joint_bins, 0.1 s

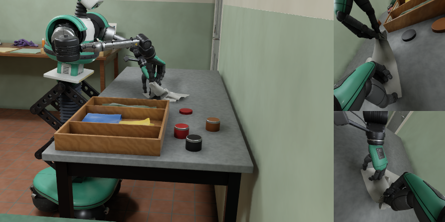R joints 85 73 -75 111 106 -61 -32, 475 -213 951, 1 1 -100, 43 91 1, 0, tips 16 39 125, 23 51 126, 4 49 125, -13 47 122, -28 49 109. L joints 75 24 -83 109 46 -65 41, 435 -95 855, -2 0 -100, -69 72 1, 37, tips 15 -21 124, 21 -73 125, 4 -73 125, -12 -74 122, -28 -75 110. Torso joints 227. Base. Camera 685 -1802 1325, -8 95 -32, 99 10 3

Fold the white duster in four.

128 128 128 128 128 128 128 0 128 128 128 128 128 128 128 128 128 128 128 128 128 128 128 128 128 128 128 128 128 128 103 128 128 128 128 127 129 128 128 128 128 128 128 128 128 128 128 128 128 128
